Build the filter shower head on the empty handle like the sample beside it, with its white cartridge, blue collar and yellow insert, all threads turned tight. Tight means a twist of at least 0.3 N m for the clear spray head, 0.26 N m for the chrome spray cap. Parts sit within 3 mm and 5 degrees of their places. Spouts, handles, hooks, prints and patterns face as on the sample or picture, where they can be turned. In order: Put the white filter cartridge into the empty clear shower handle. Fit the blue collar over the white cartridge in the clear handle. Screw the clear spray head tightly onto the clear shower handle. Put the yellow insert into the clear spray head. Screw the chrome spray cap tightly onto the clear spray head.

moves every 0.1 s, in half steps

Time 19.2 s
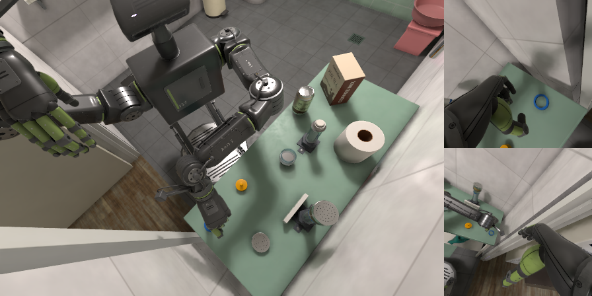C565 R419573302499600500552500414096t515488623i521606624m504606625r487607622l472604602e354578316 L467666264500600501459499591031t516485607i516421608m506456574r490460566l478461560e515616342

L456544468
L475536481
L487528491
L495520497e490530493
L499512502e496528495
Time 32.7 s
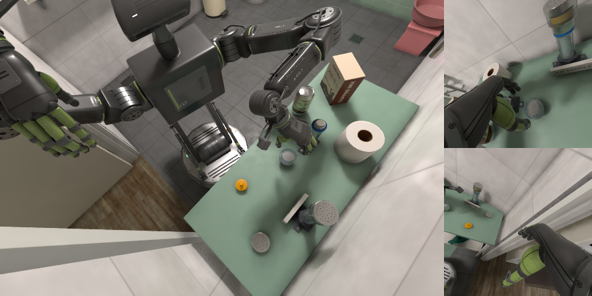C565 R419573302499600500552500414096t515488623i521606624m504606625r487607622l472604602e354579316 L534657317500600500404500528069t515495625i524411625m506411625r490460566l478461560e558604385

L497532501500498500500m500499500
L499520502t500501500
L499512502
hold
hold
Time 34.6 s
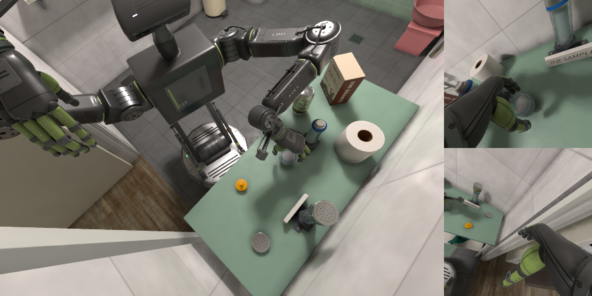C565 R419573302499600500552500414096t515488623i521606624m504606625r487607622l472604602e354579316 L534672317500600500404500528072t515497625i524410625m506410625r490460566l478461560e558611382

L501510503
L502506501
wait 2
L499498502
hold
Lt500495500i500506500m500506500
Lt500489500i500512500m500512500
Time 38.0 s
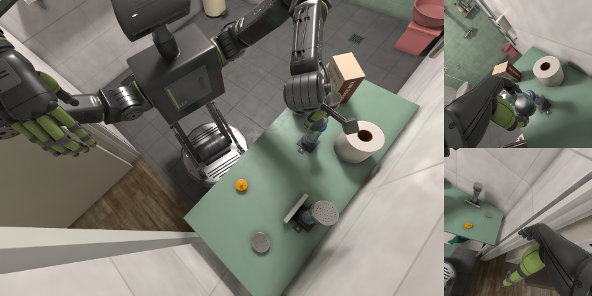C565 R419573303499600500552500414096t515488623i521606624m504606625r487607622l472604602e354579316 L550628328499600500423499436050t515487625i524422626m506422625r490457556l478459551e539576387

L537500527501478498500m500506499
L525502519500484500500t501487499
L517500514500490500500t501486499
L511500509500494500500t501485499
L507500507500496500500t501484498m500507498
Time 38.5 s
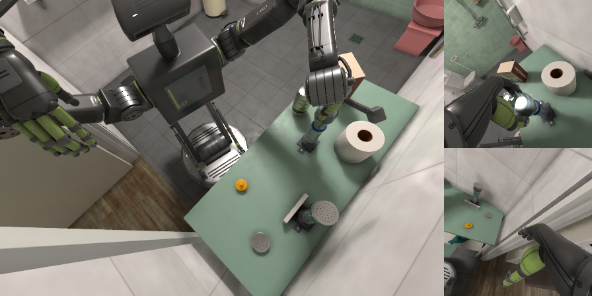C565 R419573303499600500552500414096t515488623i521606624m504606625r487607622l472604602e354579316 L556628332500600500433500426050t515487625i524422626m506422625r490457556l478459551e542578389

hold
hold
Lt501485498
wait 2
L501506503
L502516504
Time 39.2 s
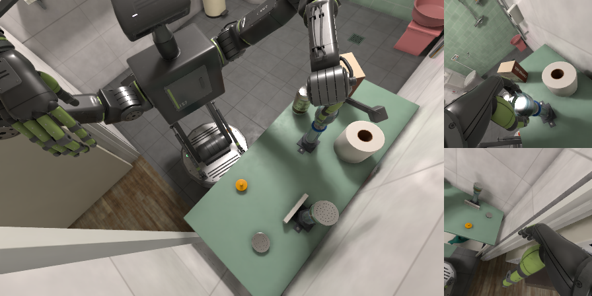C565 R419573303499600500552500414096t515488623i521606624m504606625r487607622l472604602e354579316 L557629333500600500434500425050t515487625i524422626m506422625r490457556l478459551e542578390

L504524505
L504526505
L502524504
L501518503
L499512502
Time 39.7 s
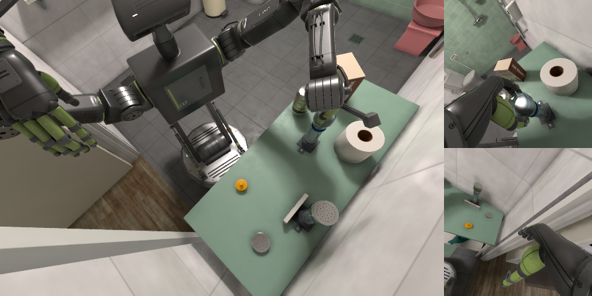C565 R419573303499600500552500414096t515488623i521606624m504606625r487607622l472604602e354579316 L558635333500600500434500425050t515487625i524422626m506422625r490457556l478459551e544580390

L499508502
Lt502484498i499509499
Lt502482498
Lt502481498m500507499
hold
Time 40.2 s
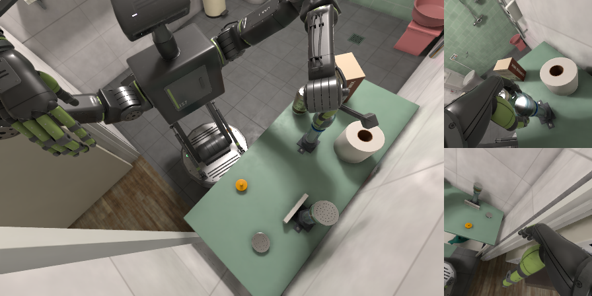C565 R418573303499600500552500414096t515488623i521606624m504606625r487607622l472604602e354579316 L557636334500600500434500425050t515488624i524422625m506423625r490457556l478459551e544580390

hold
L502506501500498500500
L502506501500500500500t501483498
L502504501500506500500e498496503
L502504501499520502500e501494513
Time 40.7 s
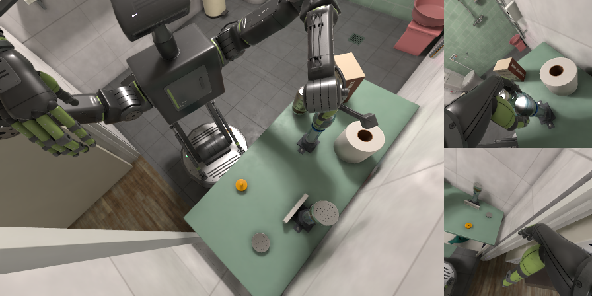C565 R418573303499600500552500414096t515488623i521606624m504606625r487607622l472604602e354579316 L557636334501600500433500426050t516487625i524422625m506423625r490457556l478459551e544580390

L502506501499544502500
L502506501500568500500t501484498m500506499
L503504499500590500500
L503504499500604500500e534516583
L503506499500610500500e545538591
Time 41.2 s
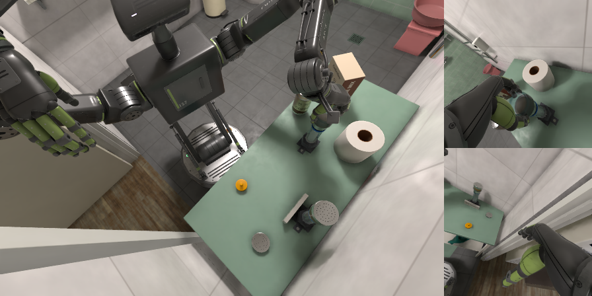C565 R418573303500600500552500414096t515488623i521606624m504606625r487607622l472604602e354579316 L558636333500600500402500482050t516487625i524422625m506423625r490457556l478459551e550581404

L501504498500612500500
L503504499500612500500t499483498
L503504499500612500500
L501504498500612500500
L501504498498610499500
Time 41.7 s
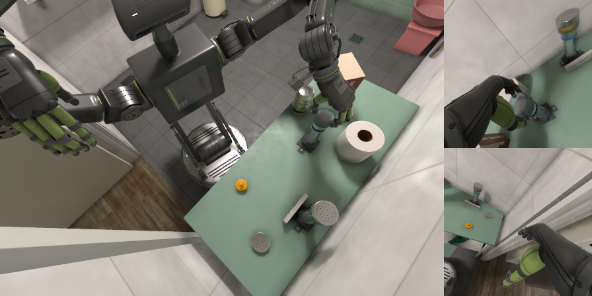C565 R419572303499600500552500414096t515488623i521606624m504606625r487607622l472604602e354579316 L558636333500600501434499575050t516487625i524422625m506423625r490457556l478459551e561598425

L501504498498606499500
L501504498498602499500
L501504498500602500500e517550492
L501504498500604500500e519548467
L501506498500608500500
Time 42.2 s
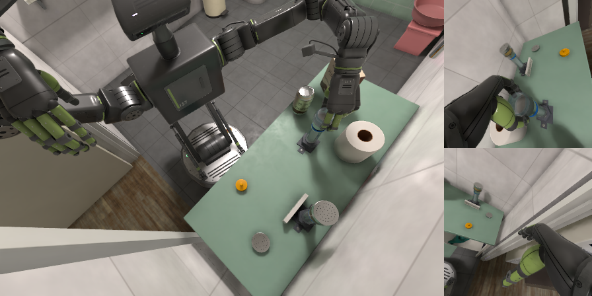C565 R419572303499600500552500414096t515488623i521606624m504606625r487607622l472604602e354579316 L558636332500600500523499597050t515487625i524422626m506423625r490457556l478459551e565612427

L498506499500608500500t499484498
L498504499500592500500
L498504499500568500500
L500504500500538500500
hold
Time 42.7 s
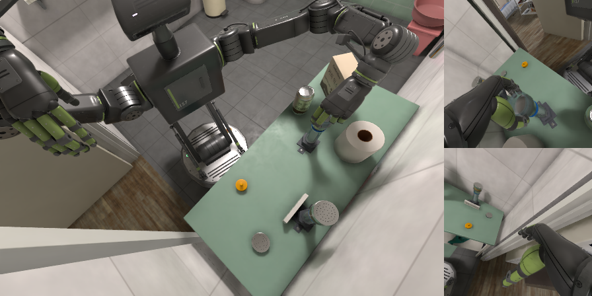C565 R419572303499600500552500414096t515488623i521606624m504606625r487607622l472604602e354579316 L557636332500600499581500559050t515487624i524422626m506423625r490457556l478459551e567613413

hold
L500504500502502501500
hold
hold
L500504500500500500500t500489499i499506499m500505499
Lt500496500i500502500m500502500
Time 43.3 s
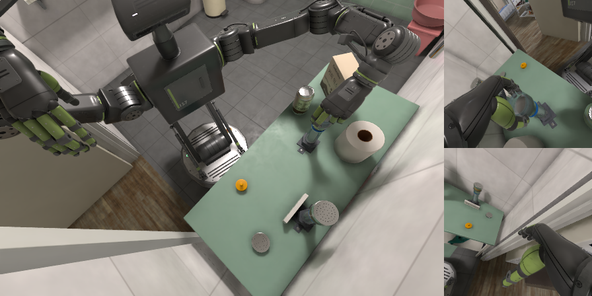C565 R419572303499600500552500414096t515488623i521606624m504606625r487607622l472604602e354579316 L557636332500600500581500558050t515488624i524422625m506423625r490457556l478459551e567613413

L500504500500498500500t500501500i500499500m500499500
L500504500500494500500t500503500i500497500m500497500
L502504501500476500500t500505500i500495500m500495500e500496522
L502500501500454500500t500506500i500492500m500492500r500502504l500501504
L499494504500430500500t500503500i500494500m500494500r500501504l500501503
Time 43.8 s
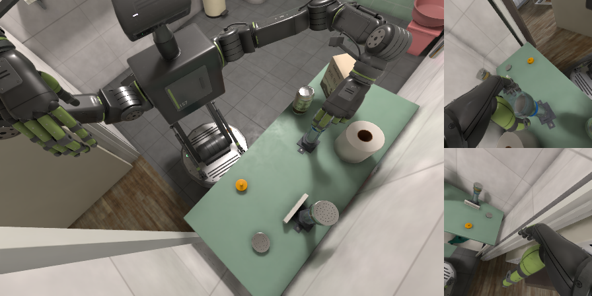C565 R419573303499600500552500414096t515488623i521606624m504606625r487607622l472604602e354579316 L558637332500600500565500576063t515494625i524415626m506416625r490458558l478459552e567613417

L498494503500412500500t500500499i500497500r500502507l501502506
L498494503500404500500t500498500l500501503e492494555
L498494503500402500500t500499500r500500504l500500503
L497494501499400502500r500500502l500500502
L498496499499400502500r500500502
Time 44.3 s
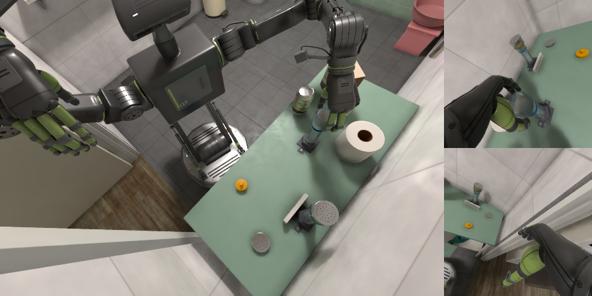C565 R419572303499600500552500414096t515488623i521606624m504606625r487607622l472604602e354579316 L558636333500600500480500598064t515493624i524413626m506414625r490459564l478460558e565611429

L498498499500400500500l501500502e492464483
L498498499500402500500r500500502
L498498499500402500500l500500501
L499498497502400501500e483444431
L499498497502400501500
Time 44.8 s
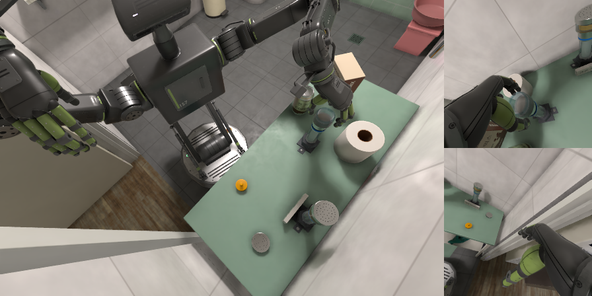C565 R419572303499600500552500414096t515488623i521606624m504606625r487607622l472604602e354579316 L558636333500600500410500544064t515493624i524413626m506414625r490459566l478461559e562600418

L498498499500400500500e472446419
L498502499502400501500e461442421
L500500500502400501500e447434424
L500498500500400500500e450450428
L499498502500402500500e454466428
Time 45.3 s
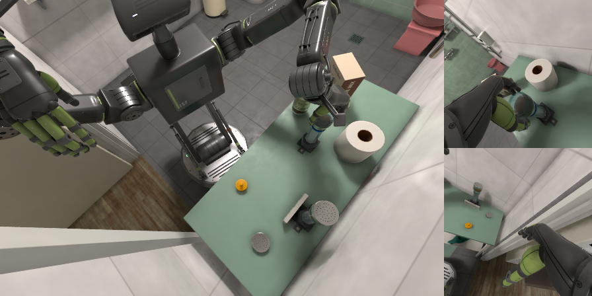C565 R419573303499600500552500414096t515488623i521606624m504606625r487607622l472604602e354579316 L557636333500600500411500455064t515493624i524413626m506414625r490459566l478461559e551585398

L499500502502402501500e459478432
L502498501500404500500e459482439
L502500501500418500500e461484450
L501498503500436500500e467486463
L501496503500464500500
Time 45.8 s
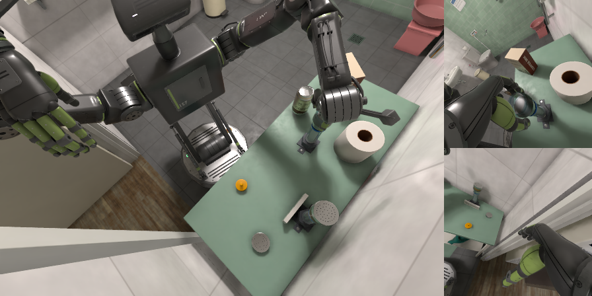C565 R419573302499600500552500414096t515488623i521606624m504606625r487607622l472604602e354579316 L558636333500600500465500406064t515493624i524413626m506414625r490459566l478461559e541580384

hold
L501500503
hold
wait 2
Lt500495500i499505500m500505500
hold
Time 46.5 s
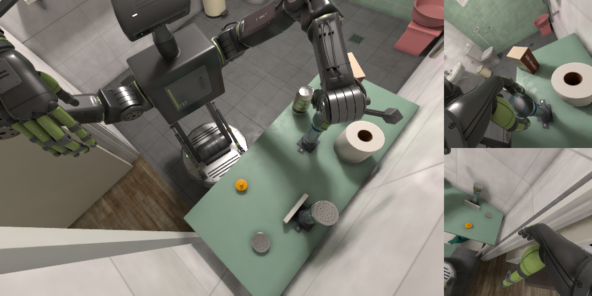C565 R419573302499600500552500414096t515488623i521606624m504606625r487607622l472604602e354579316 L558636333500600500466500406063t515492624i524414626m506415625r490459566l478461559e541580383

L501500503500502500500t500495500m500505500
Lt500496500i500505500m500505500
L499498502500502500500t500498500i500501500m500501500l501500500
L499498502500506500500t501487499i500506499m500506499r500500498l501500499
L499498502500530500500t501475496i499510499m500510498r500500497l501500497
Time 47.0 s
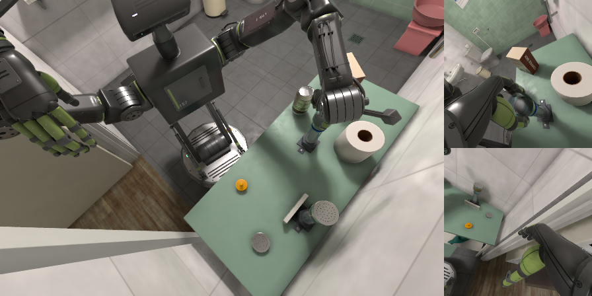C565 R419573303499600500552500414096t515488623i521606624m504606625r487607622l472604602e354579316 L557636333500600500464500407052t515487624i523420625m506420625r490459566l479461559e541580383

L502498501497556501500t502470494i499514498m500514497e500484532
L501498503497582501500t501472494r500500497
L501496503500600500500t501473494i499515498m500515496r500500497l500500498
L499496502500608500500t500477495i499513498m500513497l501500498
L499498502498610499500t500481497i499510499m500511498r500500497l501499498
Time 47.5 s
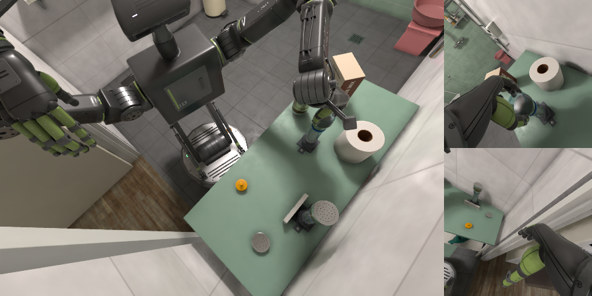C565 R419573303499600500552500414096t515488623i521606624m504606625r487607622l472604602e354579316 L558636333500600500409500458049t516485624i524421625m506420625r490460561l479460555e545578397

L499498502498610499500t500485497i499508499m500509498r500500497l500499498e556542593
L499496502498610499500t499488499i499507500m500507499l500500498e567570591
L502496501500610500500t499490499i500506500m500506499r500499497l500500498
L502496501500608500500t499490499l500499498
L501496503498608499500t499488499i500505499
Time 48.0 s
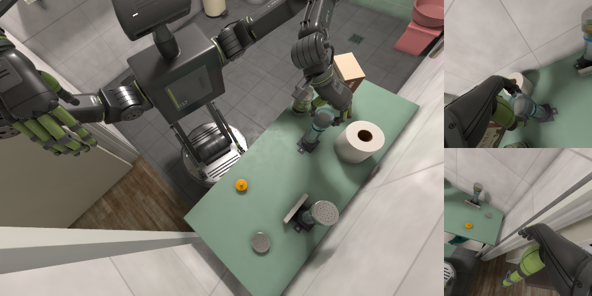C565 R419572303499600500552500414096t515488623i521606624m504606625r487607622l472604602e354579316 L558636333500600501417499556051t515487625i524421626m506421625r490459557l479460552e559594421

L501496503498608499500r499499499e522566565
L499498502500606500500l500499499
L500496500500602500500t500486498i499506499m500507498r499499499
L502496501500602500500t500485497i499507499r500499499e518552498
L502498501500602500500m500508498e519550475
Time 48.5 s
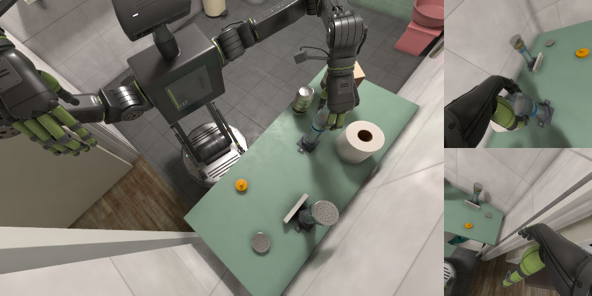C565 R419572303499600500552500414096t515488623i521606624m504606625r487607622l472604602e354579316 L558636333501600501499499600050t516486625i524421625m506421625r490458556l478458551e564609430

L502498501500606500500t499485498
L500498500500608500500
L498498499501596503500
L496498499502576501500
L496498499502548501500
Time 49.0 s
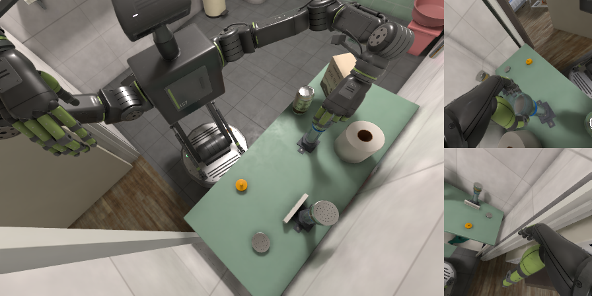C565 R419572303499600500552500414096t515488623i521606624m504606625r487607622l472604602e354579316 L558636333500600499576500565050t516486624i524421625m506421625r490457556l478458551e567613416

hold
hold
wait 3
L497496501
hold
hold
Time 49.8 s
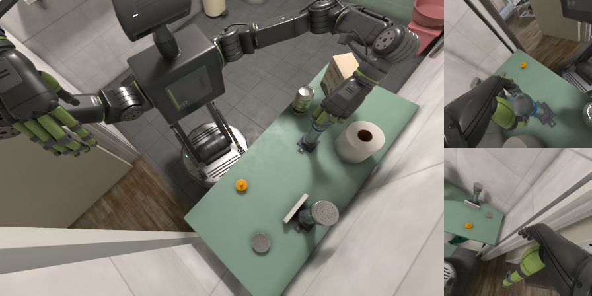C565 R419572303499600500552500414096t515488623i521606624m504606625r487607622l472604602e354579316 L558636333500600500581500558051t515486625i524421625m506420625r490457556l478458551e566613413

Lt499487499i499506500m501507499
Lt499494500i500503500m500503500
Lt500501500i500499500m500499500
L497498501500494500500t500502500i500497500m500497500
L498498499500476500500t500504500i500495500m500495500
L499498502500454500500t500506500i500494500m500494500r500502502l500501501e499496540
L499498502500430500500t500505500i500496500m500496500r500502506l501502505
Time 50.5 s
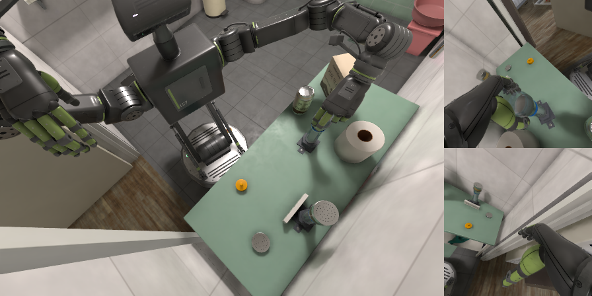C565 R419572303499600500552500414096t515488623i521606624m504606625r487607622l472604602e354579316 L557636333500600500565500576062t515492625i524415626m506414626r490459557l478458551e566613417

L499496502500412500500t500502500r500500505l500502504
L499498502500402500500r500501504l501502504
L497498501500400500500r500500502l500501504e492492540
L496496499499402502500r500500502l501501504
L497496498499402502500r500500502l500500503
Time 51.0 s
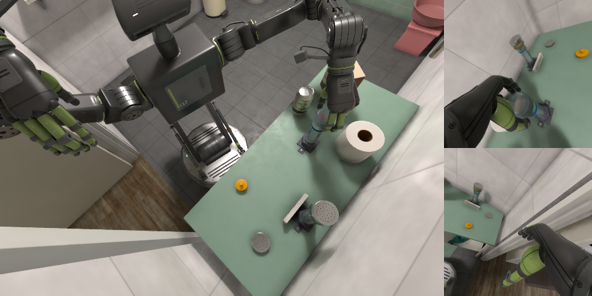C565 R419572303499600500552500414096t515488623i521606624m504606625r487607622l472604602e354579316 L557636333500600500481500598064t515493625i524414626m506414625r490459563l479461558e565611429

L498498499500400500500r500500502e493466481
L498498499500400500500r500500502
L498498499500400500500r500500502e487446448
L499500497502400501500
L499498497502400501500
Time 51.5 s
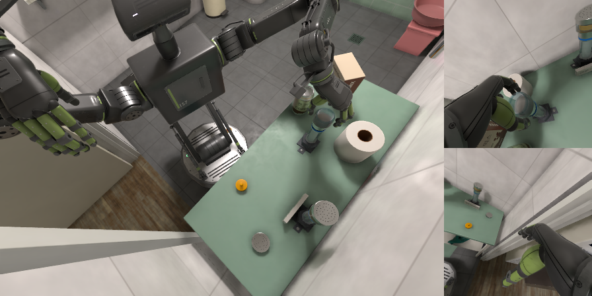C565 R419572303499600500552500414096t515488623i521606624m504606625r487607622l472604602e354579316 L557636333500600500410500544064t515493625i524414626m506414625r490459566l478461559e562600418

L498500499502402501500e474450420
L498500499502402501500e460440423
L500500500500400500500e448432427
L500498500500400500500e450450428
L499498502500400500500e451462429
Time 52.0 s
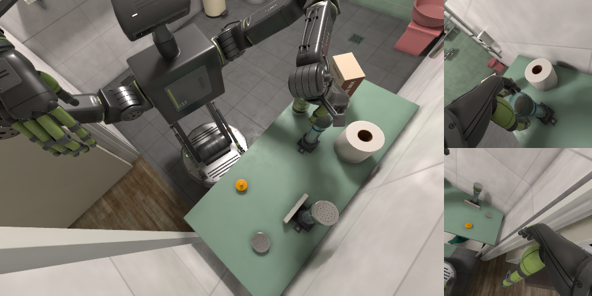C565 R419573303499600500552500414096t515488623i521606624m504606625r487607622l472604602e354579316 L557636333500600500411500455064t515493625i524414625m506414625r490459566l478461559e552585398

L500500500502402501500e459480432
L502498501500404500500e461486440
L502500501500418500500e463486451
L501498503500438500500e466486465
L501498503500466500500
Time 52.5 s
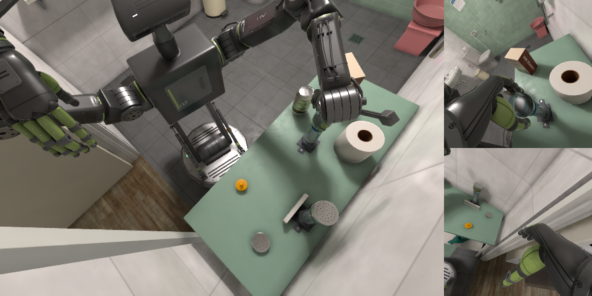C565 R419573302499600500552500414096t515488623i521606624m504606625r487607622l472604602e354579316 L557636333500600500464500407064t515493625i524414625m506414625r490459566l478461559e541580383

L501498503500488500500
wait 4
L501500503
hold
L501500503
hold
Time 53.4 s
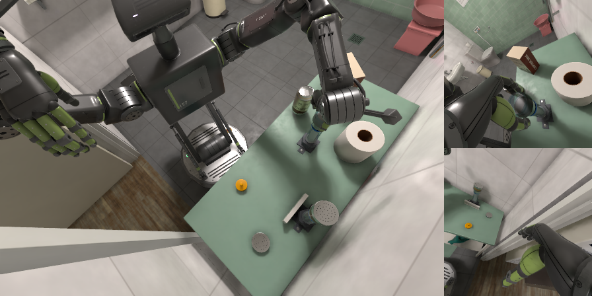C565 R419573303499600500552500414096t515488623i521606624m504606625r487607622l472604602e354579316 L557637333500600500466500406064t515493625i524414625m506414625r490459566l478461559e541581383

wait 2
Lt500496500i500505500m500505500
hold
L501498503500502500500m500505500
Lt500496500i500505500m500505500
Lt500496500
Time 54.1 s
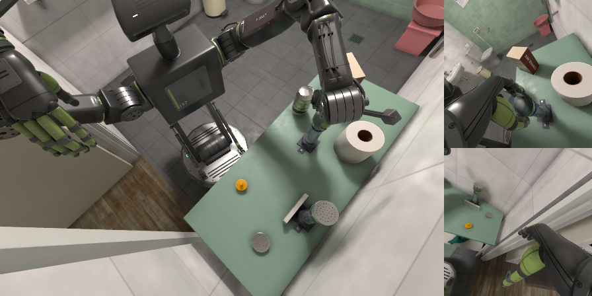C565 R419573303499600500552500414096t515488623i521606624m504606625r487607622l472604602e354579316 L557637333500600500465500406054t515489625i524419626m506419626r490459566l478461559e541580383

L499498502500506500500
L499498502499530502500t500490499i499504500m500505499r500500499
L500498500499558502500t501479497i499509499m500510498r500500497l501500498e503484531
L501498503498582499500t501470493i499515497m500514495
L499498502498600499500t501473494i499514497m500514496r500500497l501499497
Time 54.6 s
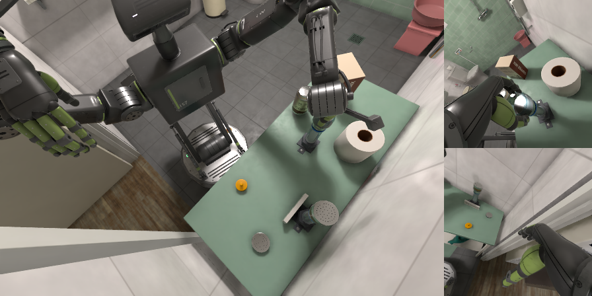C565 R419573302499600500552500414096t515488623i521606624m504606625r487607622l472604602e354579316 L558637333500600500433500426050t516486624i524421626m506421625r490459563l479461558e542578389

L499498502498608499500t500476495i499514498r500500497e526496580
L499498502500610500500t500480497i499511499m500511498l501500498e540516587
L499496502500610500500t499484498i499509499m500509498r500500497l500500498e560546591
L499496502498608499500t499488499i499507499m500507499l500500498e567570591
L501496503498608499500t499491499i499505499m500506499r500499497l500500498
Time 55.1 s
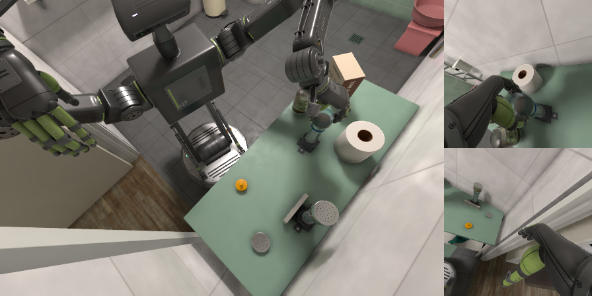C565 R419572303499600500552500414096t515488623i521606624m504606625r487607622l472604602e354579316 L557637333500600500402500518050t515487625i524422625m506421625r490460560l479460554e554586412

L501496503500608500500t499493499m500505499l500499498
L499496502500610500500t499493499i500504499
L499498502498610499500t499490499i500505500m500506499r499499499e522566565
L502496501498606499500t500485499i500507500m500507499l500499499
L502496501500600500500t500482497i499508499m500509498r500499499
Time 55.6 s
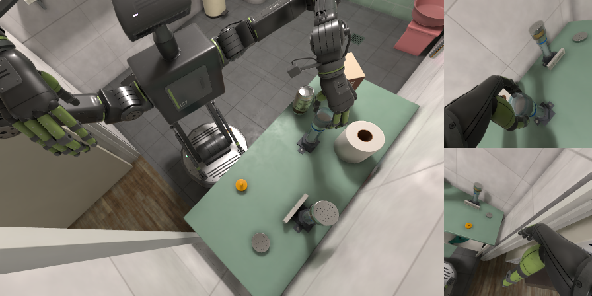C565 R419572303499600500552500414096t515488623i521606624m504606625r487607622l472604602e354579316 L557637333500600500463500593051t515487624i524422626m506422626r490458557l478459552e562604430

L500498500500600500500t500483498r500499499e518550495
L500498500500602500500t499487498i499507499m500507498r500499499l500500499e521552473
L502498501500606500500t499490499i500506500
L500498500500608500500i500505500m501506499
L498498499500596500500t499490499
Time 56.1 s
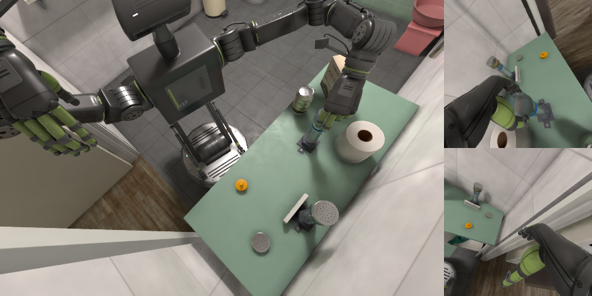C565 R419572303499600500552500414096t515488623i521606624m504606625r487607622l472604602e354579316 L558637333500600500554500584050t516487624i524422626m506421625r490457556l478459551e566613422

L498498499500576500500t499491499
L499498502500546500500i499505499m500506499
L499498502500520500500
Lt499491499m500505499
Lt499490499m500506499
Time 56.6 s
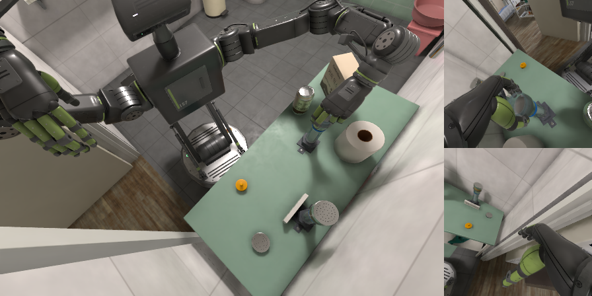C565 R419573303499600500552500414096t515488623i521606624m504606625r487607622l472604602e354579316 L558637333500600499582501558051t515487624i524422625m506421626r490457556l478459551e567613413

Lt499488499i499506500
Lm500507499
hold
L498496499t499489499
Lt499490499i500505499m500506498
Lt499491499i500504499m500505499
Lt499492499
Lt499491499l501500501
Lt499494500i499503500m500503499
Lt500498500i500501500m500501500l499500500
L499496502500498500500t500501500i500498500m500498500l500500499
Lt500503500i500496500m500496500
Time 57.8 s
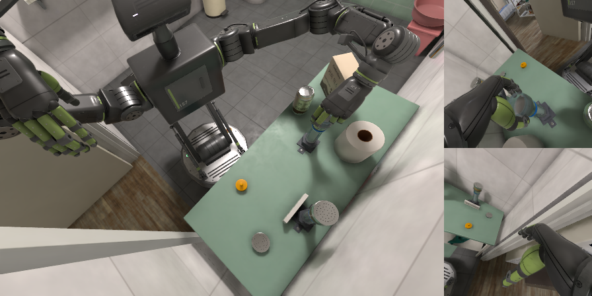C565 R419572303499600500552500414096t515488623i521606624m504606625r487607622l472604602e354579316 L558637333500600500581500559054t515489625i524420626m506420626r490457556l478459551e567613413

L499498502500492500500t500506500i500492500m500492500r500500501l501500501e499494509
L499498502500472500500r500501502l501502503e499496526
L499498502500448500500t500502500i500496500m500496500r500502506l501502505
L499498502500426500500r500501504l500501503
L499498502500410500500m500501500l501502503
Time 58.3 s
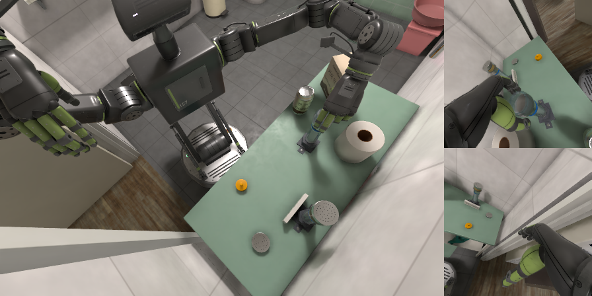C565 R419572303499600500552500414096t515488623i521606624m504606625r487607622l472604602e354579316 L558637333500600500548500588065t515493625i524414626m506413626r490459561l478460555e566613421

L497498501500402500500r500500502l500500504e492492552
L496496499500400500500
L496496499499402502500r500500502
L498498499499402502500r500500502
L498498499499400502500r500500502l501500501e491462477
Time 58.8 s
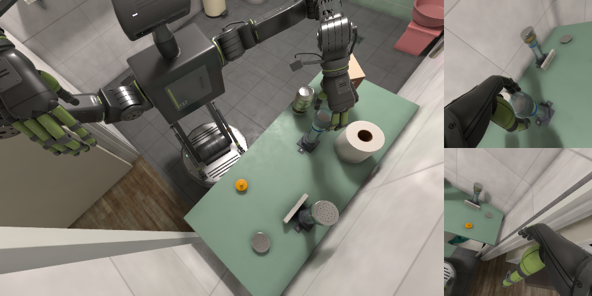C565 R419572303499600500552500414096t515488623i521606624m504606625r487607622l472604602e354579316 L557637333500600500460500592064t515493625i524414626m506414626r490459564l478461559e565610428

L499498497500400500500
L498498499502400501500r500501501
L498498499502400501500r500501501e482442430
L499498497502400501500
L499498497502400501500e472450416
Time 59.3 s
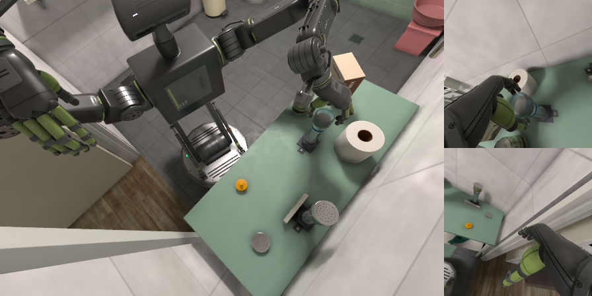C565 R419572303499600500552500414096t515488623i521606624m504606625r487607622l472604602e354579316 L558636333500600500403500523064t515493625i524414626m506414626r490460566l479461560e561596413

L498502499502400501500e460444420
L500502500502402501500e448436427
L499498502500402500500e451452426
L499498502500400500500e453466430
L502500501500400500500e461482433
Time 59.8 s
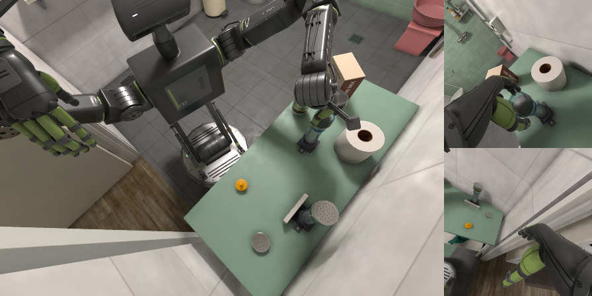C565 R419573303499600500552500414096t515488623i521606624m504606625r487607622l472604602e354579316 L557637333500600500423500436064t515493625i524414626m506414626r490460566l479461560e549583394

L502498501500406500500e462486441
L502500501502422501500e462486453
L501498503500442500500e467486466
L499496502500470500500
hold
